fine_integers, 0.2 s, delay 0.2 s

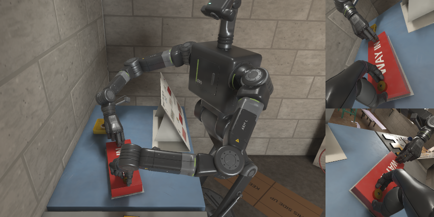R 455 -129 61, 0 0 -100, 0 100 0, 29, tips 15 24 124, 25 68 125, 6 69 125, -10 43 56, -22 42 51. L 506 117 62, 0 1 -100, -1 100 1, 32, tips 15 -23 124, 24 -70 125, 6 -70 125, -10 -41 61, -21 -39 56. Base. Camera 707 760 750, -42 -77 -49, -88 47 3
45530,-12861,6127,-68,31399,-63,2940,1523,2423,12367,2462,6834,12492,614,6893,12504,-1050,4300,5563,-2215,4167,5059,50550,11678,6194,200,-31405,-169,3150,1492,-2325,12391,2411,-6959,12541,626,-6991,12522,-966,-4093,6114,-2146,-3948,5604,0,0,0

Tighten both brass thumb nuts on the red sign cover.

45580,-12708,6124,-13252,28454,-89,2985,1513,2470,12363,2467,6825,12496,621,6942,12533,-1070,4325,5531,-2166,4172,5097,50512,11699,6137,13300,-28428,-80,3131,1520,-2340,12375,2410,-6967,12539,640,-7014,12520,-965,-4088,6386,-2108,-3918,5914,-10,13,2
